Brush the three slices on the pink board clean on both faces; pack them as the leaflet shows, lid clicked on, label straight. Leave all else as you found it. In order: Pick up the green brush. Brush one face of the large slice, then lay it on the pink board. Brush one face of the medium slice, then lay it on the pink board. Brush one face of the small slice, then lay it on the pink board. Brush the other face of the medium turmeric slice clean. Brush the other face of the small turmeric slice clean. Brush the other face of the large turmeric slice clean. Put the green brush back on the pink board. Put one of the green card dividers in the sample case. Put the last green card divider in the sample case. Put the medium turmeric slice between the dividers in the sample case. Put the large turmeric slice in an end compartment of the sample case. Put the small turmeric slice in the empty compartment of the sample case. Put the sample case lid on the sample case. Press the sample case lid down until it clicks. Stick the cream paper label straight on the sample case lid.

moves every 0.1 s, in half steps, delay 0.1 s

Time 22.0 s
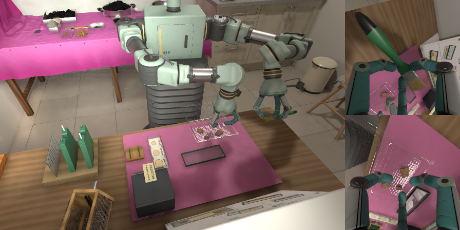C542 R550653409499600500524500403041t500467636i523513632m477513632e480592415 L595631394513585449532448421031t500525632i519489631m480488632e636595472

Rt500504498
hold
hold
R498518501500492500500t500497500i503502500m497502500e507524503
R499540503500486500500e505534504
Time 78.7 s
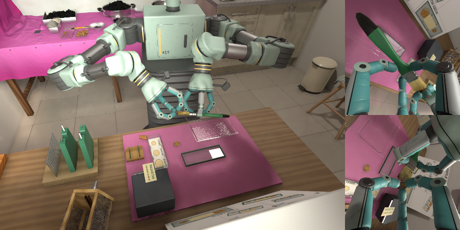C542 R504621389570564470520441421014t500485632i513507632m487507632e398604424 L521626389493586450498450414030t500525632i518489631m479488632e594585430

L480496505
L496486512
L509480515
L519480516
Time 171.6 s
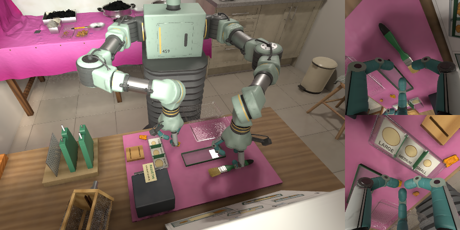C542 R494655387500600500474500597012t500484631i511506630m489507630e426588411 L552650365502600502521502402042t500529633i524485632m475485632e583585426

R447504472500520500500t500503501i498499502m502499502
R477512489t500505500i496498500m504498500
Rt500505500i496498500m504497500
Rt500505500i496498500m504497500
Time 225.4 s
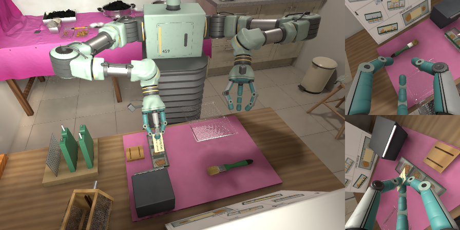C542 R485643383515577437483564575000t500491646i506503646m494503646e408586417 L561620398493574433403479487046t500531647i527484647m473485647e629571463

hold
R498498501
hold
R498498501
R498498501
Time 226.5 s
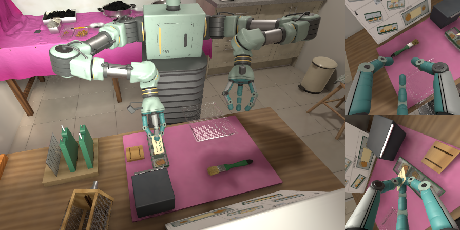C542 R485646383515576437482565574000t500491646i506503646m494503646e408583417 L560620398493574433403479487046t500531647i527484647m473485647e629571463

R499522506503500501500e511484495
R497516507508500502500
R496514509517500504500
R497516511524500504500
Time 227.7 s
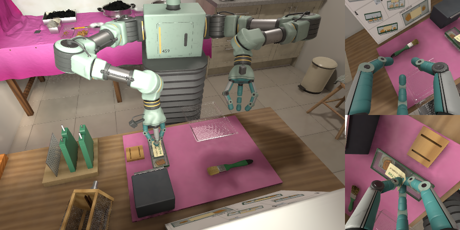C542 R484655385505597477477524594000t500491646i506503646m494503646e415579415 L561620398493574433403479487046t500531647i527484647m473485647e629571463

R500510496540502508500
R501516494537502507500
R501512497526500505500
hold
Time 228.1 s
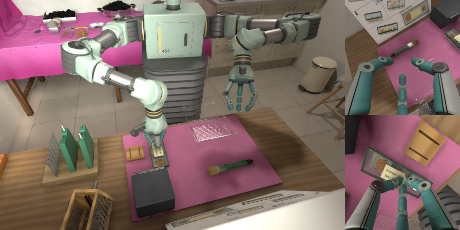C542 R484657384500600498477502597000t500492646i506503646m495503646e421580412 L561620398493574433403479487046t500531647i527484647m473485647e629571463

hold
hold
R498506501507500503500t500506497i490494494m509495495
R500504500515500505500t500502499i497498498m503498498
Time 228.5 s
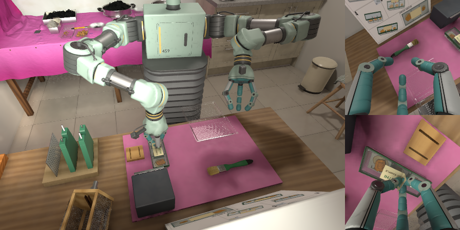C542 R484657384500600501476499597000t500492646i506503646m495503646e422580412 L560620398493574433403479487046t500531647i527484647m473485647e629571463

R499506498523500507500t500499500i501500500m499500500
R499508498526500508500t500498500i502501500m498501500
R499508498528500507500t500496500i503501500m497501500
R498508501526500505500t500495500i504502500m497501499
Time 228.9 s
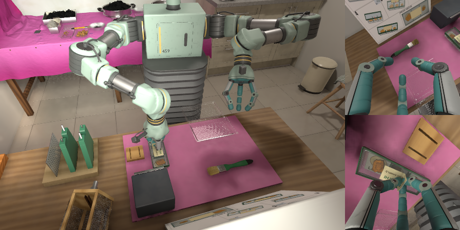C542 R484657384496599515477484596002t500491645i507505646m492505646e429580411 L561620398493574433403479487046t500531647i527484647m473485647e629571463

R498506501519500505500t500494501
Rt500494502i505501501
Rt500493503
Rt500493504i505501501
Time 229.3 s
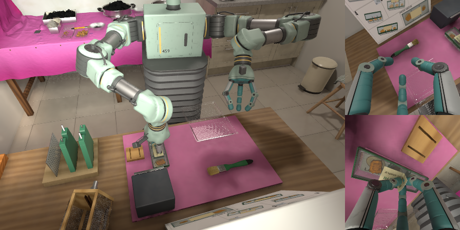C542 R485657384494597524477476594005t500490643i508506645m490506645e433581410 L561620398493574433403479487046t500531647i527484647m473485647e629571463

Rt500492504
Rt500501500i503502500m497502500
Rt500500499i503503500
hold
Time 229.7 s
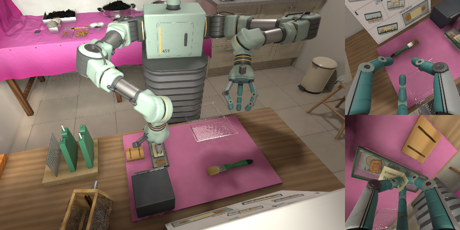C542 R485658384494597523477476594009t500491643i512507646m488507645e433581410 L561620398493574433403479487046t500531647i527484647m473485647e629571463

Ri503502500m497502500
Rt500499501i503502499m497502499
hold
Ri503502499m496502500
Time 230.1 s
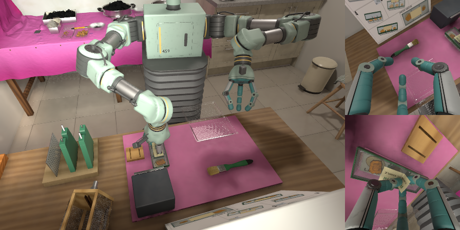C542 R485658384494597524477476594013t500491642i515509645m485509645e433581410 L561620398493574433403479487046t500531647i527484647m473485647e629571463

Ri503502499m495503501
Ri503502499m494503501
Ri504502500m494503501
Ri505502500m494503501
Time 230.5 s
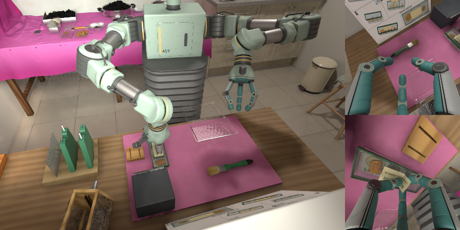C542 R485658384494597524477476594020t500491642i518511644m480512645e433581410 L561620398493574433403479487046t500531647i527484647m473485647e629571463

Ri505503501m494503501
Ri505503501m494503501
Ri505503501m494503501
Ri505503501m495503501
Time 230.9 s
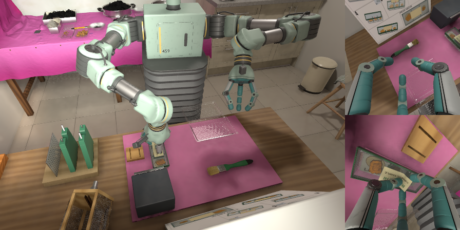C542 R485658384494597524477476594029t500491642i524515645m473515647e433581410 L561620398493574433403479487046t500531647i527484647m473485647e629571463

R497492502i505503500m495503500
R497482499i505503500m495503500
R500478488i505503500m495503500
R502480477i507503501m495503500
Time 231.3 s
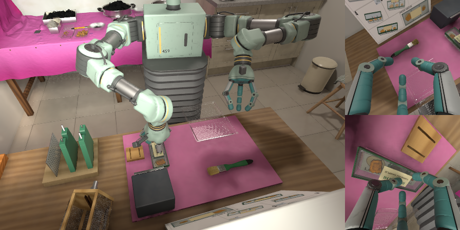C542 R485656383494597523477476594038t500490643i529518645m468518647e433580410 L561620398493574433403479487046t500531647i527484647m473485647e629571463

R505490471i507504501m495503500
R505500474i507504501m495503500
R503510482i507504501m495503500
R499514494m496503500
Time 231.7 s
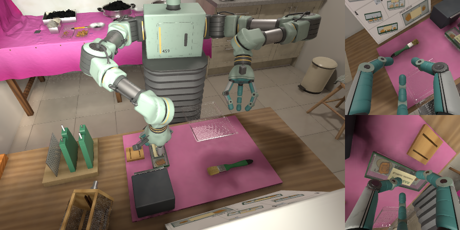C542 R486655378494597523477476594048t500490643i537522646m462521647e437580409 L561620398493574433403479487046t500531647i527484647m473485647e629571463

R497514499
R498508504
R498496504i501500500
R496484509
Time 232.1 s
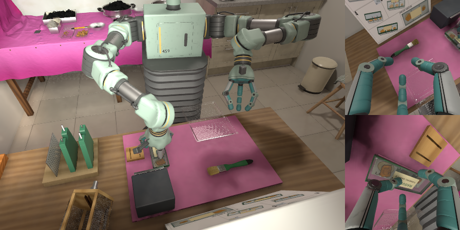C542 R486657378494597523477476594052t500490643i540523647m460523647e438581409 L561620398493574433403479487046t500531647i527484647m473485647e629571463

R492478529
R488482550
R486490561
R487500555
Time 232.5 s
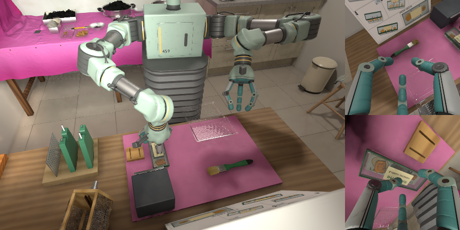C542 R484655384494597523477476594053t500490643i540523647m460523647e432579410 L561620398493574433403479487046t500531647i527484647m473485647e629571463

R490508537
R494514518
R499516506
R498512501
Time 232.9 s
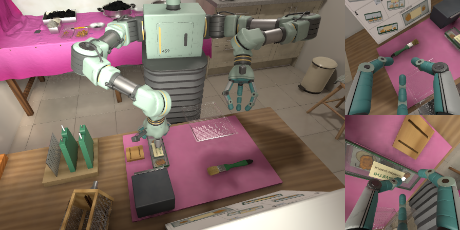C542 R483657389494597523477476594053t500490643i540523647m460523647e429580411 L561620398493574433403479487046t500531647i527484647m473485647e629571463

hold
R498502504
hold
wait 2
R498478504t500468504i495497500m505497500
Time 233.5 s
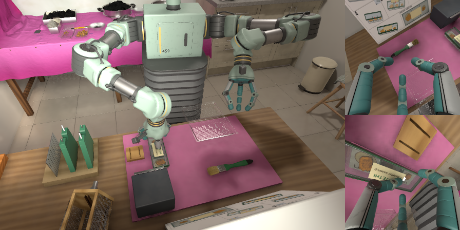C542 R483658389494597523477476594052t500491642i540523647m460523647e429581411 L561620398493574433403479487046t500531647i527484647m473485647e629571463

R498454504496500498500t500455503i497498500m503498500
R498430504482500494500t500453502
R497426507469500491500t500480500
R497424507459500487500t500502501
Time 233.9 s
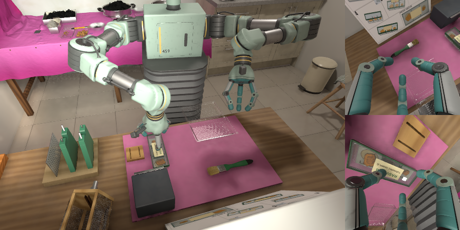C542 R483649389496599515477484596078t500446645i537522647m463522647e424574412 L561621398493574433403479487046t500531647i527484647m473485647e629571463

R497424507456500485500t500511501
R497424507456502485500
R497426507456502485500
R499426506457500487500t500502500
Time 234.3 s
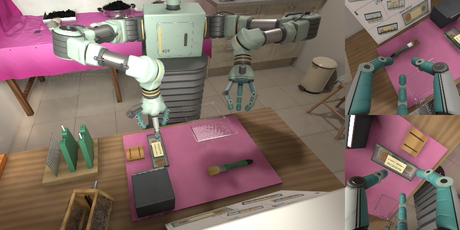C542 R483636389505599488477513597071t500456646i537522647m463522647e414567417 L560620398493574433403479487046t500531647i527484647m473485647e629571463

R499426506455500488500
R499426506455500488500
R497428507455500488500e466466528
R497428507457500487500e466470528
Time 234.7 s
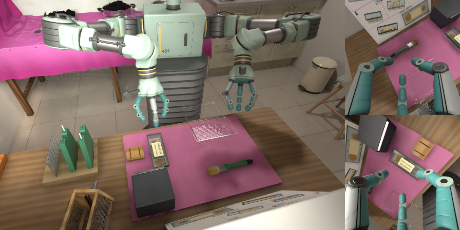C542 R483623389513592462479540589070t500457647i537521647m463522647e407561422 L561620398493574433403479487046t500531647i527484647m473485647e629571463

R499430506457500487500e474472526
R499440506462500488500
R499452506470500490500
R498470504482500494500
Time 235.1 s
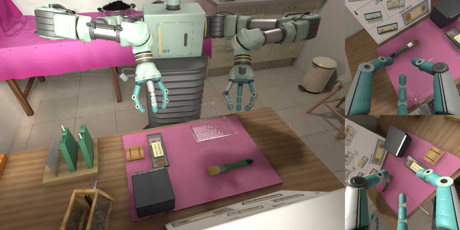C542 R483612389519579442483561577070t500457647i537521647m463522647e402557427 L560620398493574433403479487046t500531647i527484647m473485647e629571463

R499484503
hold
hold
hold
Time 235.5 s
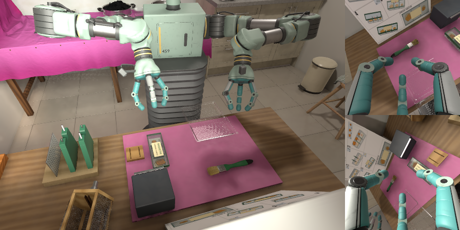C542 R483610389520577439484564575070t500457647i537521647m463522647e402556427 L560620398493574433403479487046t500531647i527484647m473485647e629571463

hold
hold
hold
hold
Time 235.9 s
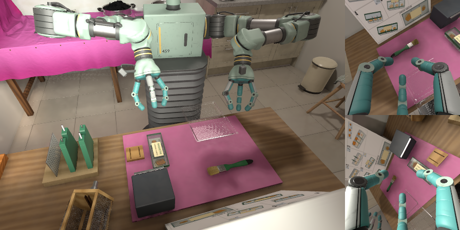C542 R483610389520577439484564575070t500457647i537521647m463522647e402556427 L560620398493574433403479487046t500531647i527484647m473485647e629571463

hold
hold
hold
hold
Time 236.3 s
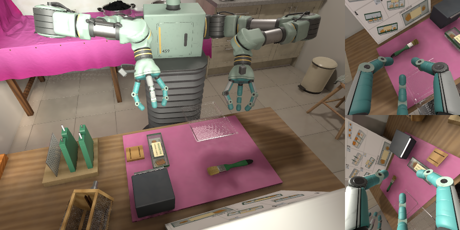C542 R483611389520577439484564575070t500457647i537521647m463522647e402556427 L560620398493574433403479487046t500531647i527484647m473485647e629571463

done
